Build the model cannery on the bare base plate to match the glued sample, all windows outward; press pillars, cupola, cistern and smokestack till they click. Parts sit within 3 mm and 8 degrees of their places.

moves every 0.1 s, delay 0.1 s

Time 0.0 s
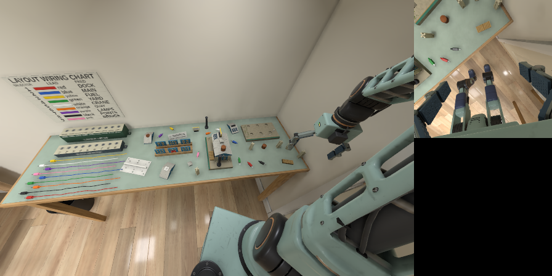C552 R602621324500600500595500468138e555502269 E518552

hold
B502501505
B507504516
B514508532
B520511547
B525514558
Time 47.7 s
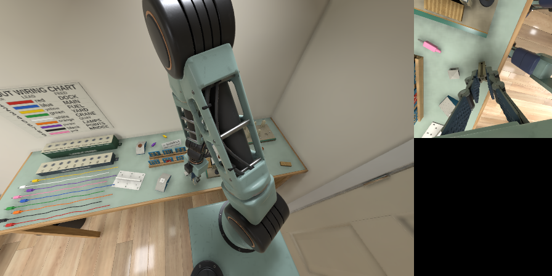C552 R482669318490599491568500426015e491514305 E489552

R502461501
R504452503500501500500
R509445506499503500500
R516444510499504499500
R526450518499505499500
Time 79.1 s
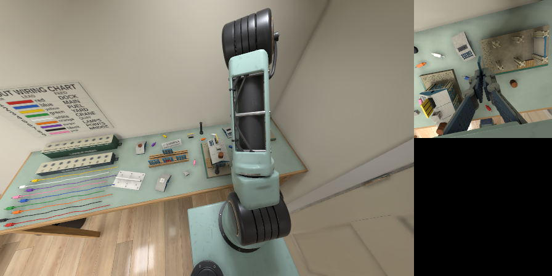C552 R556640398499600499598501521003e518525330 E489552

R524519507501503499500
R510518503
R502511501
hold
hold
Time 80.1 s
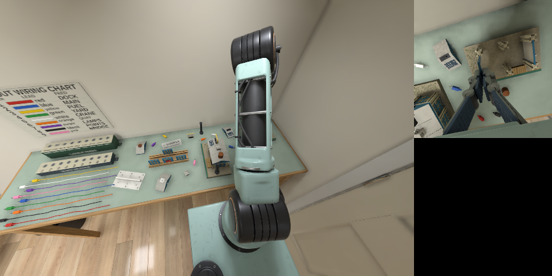C552 R565649400500600500598500518003e524533337 E489552

R500505500
R500505500
R500506500
R500504500
hold
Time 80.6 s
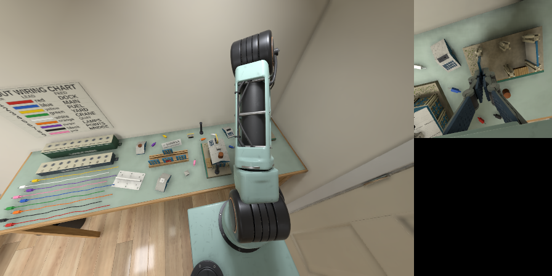C552 R565652401500600499598500518003e525535338 E489552

hold
R500500500
R500502500
R500508500
R500516500
R500521500
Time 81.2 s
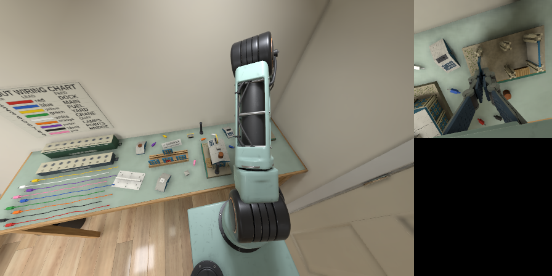C552 R565655401500600499598500518003e525536339 E489552

R500522500
R500519500
R500514500
R500508500
hold
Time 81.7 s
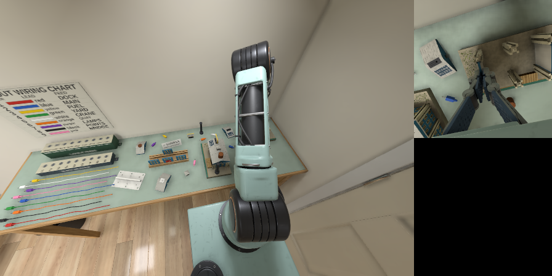C552 R565665400500600499598500518003e526541343 E489552

R500500500
hold
R500500500500500500514
R500500500500500500510
hold
hold
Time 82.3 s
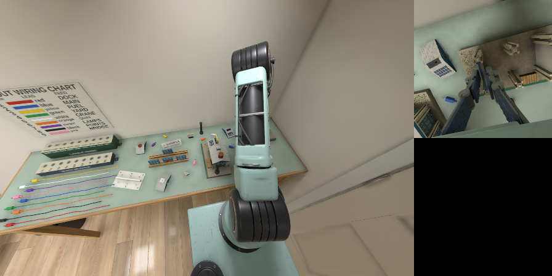C552 R565665401500600499598500518016e526542343 E489552

R500498500
R500489500
R500478500
R497468498500499500500
R492463496500497500508e490478485
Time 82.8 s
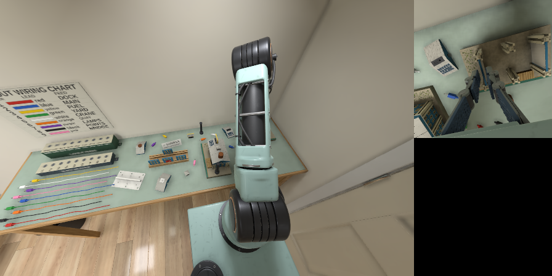C552 R565659400500600499598500518016e526539341 E489552

R478461490500492500500e483473479
R464463482499486500500
R453473477499481500500
R446484474500476500500
R444494473499474500500
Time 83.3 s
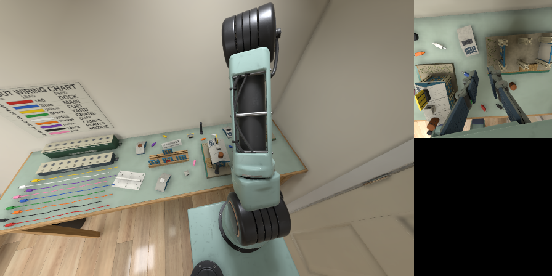C552 R548641392500600500591500541024e517523328 E489552

R443497472499473500500
R443499472499473500500
R444499473499474500500
R443499473499473500500e485489478
R444499473500473501500e486490479
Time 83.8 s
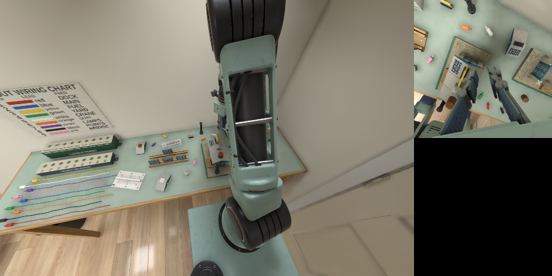C552 R516639378501600500559500581024e509512313 E489552

R443499472500474501500
R444499472499474500500
R444500473499474500500
R444502472499474501500
R445507473500476501500
